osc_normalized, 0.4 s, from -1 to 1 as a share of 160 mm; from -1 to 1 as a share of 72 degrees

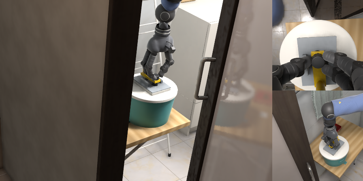R 774 -271 219, 0 0 -100, 100 7 0, 20, tips 0 -24 176, 15 19 178, -15 19 178. Base. Camera 1647 1129 1083, -42 -75 -50, -89 44 10

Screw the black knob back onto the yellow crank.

[0.002, -0.001, 0.038, -0.003, -0.002, 0.435, 0.67, 0.000, -0.002, 0.002, 0.000, 0.017, 0.001, 0.000, 0.018, 0.001, 0.000, 0.000, 0.000]
